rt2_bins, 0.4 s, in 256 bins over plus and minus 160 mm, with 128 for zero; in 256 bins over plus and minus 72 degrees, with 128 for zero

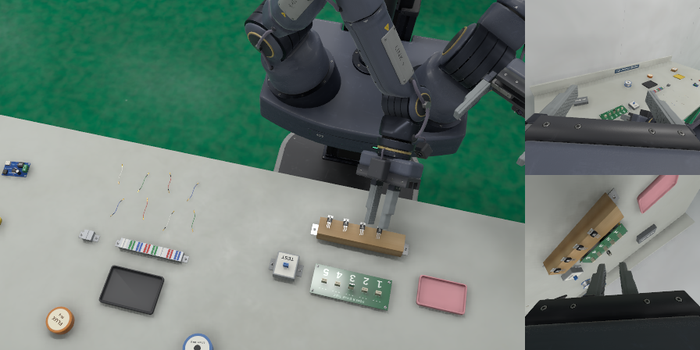R 407 71 97, 83 -3 -55, 35 80 49, 21. L 324 205 319, 82 -55 -16, -56 -83 -4, 110. Camera 876 -5 1102, -45 -14 -88, -24 97 -3

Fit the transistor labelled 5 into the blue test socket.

0 111 137 115 86 121 152 206 128 128 128 128 128 128 0
